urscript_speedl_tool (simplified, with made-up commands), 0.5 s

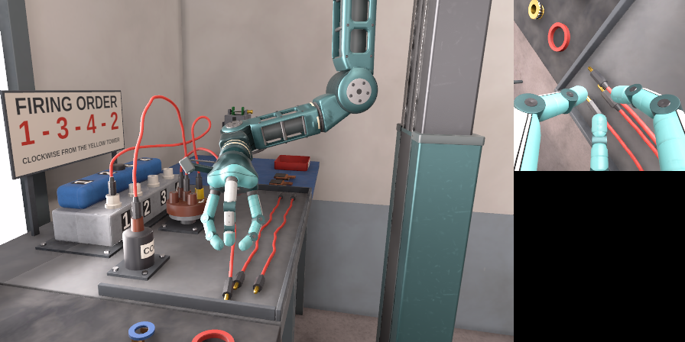R -41 254 581, -1 82 -57, 1 57 82, 32, tips 0 -24 152, 21 12 153, -21 12 153. Base. Camera 1130, 0 22 98, 100 -2 0

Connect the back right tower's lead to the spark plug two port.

speedl(in_tool([-0.002, -0.002, 0.022, 0.01, 0.03, 0.07]), a=5)
rq_move(200)
set_thumb([0.000, 0.000, 0.000])
set_index([0.000, 0.000, 0.000])
set_middle([0.000, 0.000, 0.000])
set_base([0.000, 0.000, 0.000])
